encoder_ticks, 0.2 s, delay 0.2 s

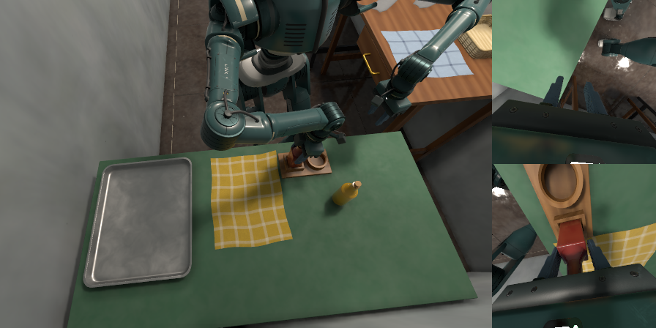R joints 89 32 -109 115 -95 86 15, 351 -141 103, -10 -23 -97, 93 -36 -1, 50. L joints 91 48 -104 121 -96 78 -26, 371 169 137, 0 0 -100, -98 18 0, 40. Torso joints 415. Base. Camera 593 -450 796, -38 18 -91, 47 88 -2
3057,2409,807,3352,964,3030,2219,50,3085,2591,861,3429,952,2938,1750,40,415,0,0,2048

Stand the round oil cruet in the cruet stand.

3060,2408,810,3353,968,3032,2220,64,3088,2592,862,3430,951,2939,1750,40,415,0,0,2048
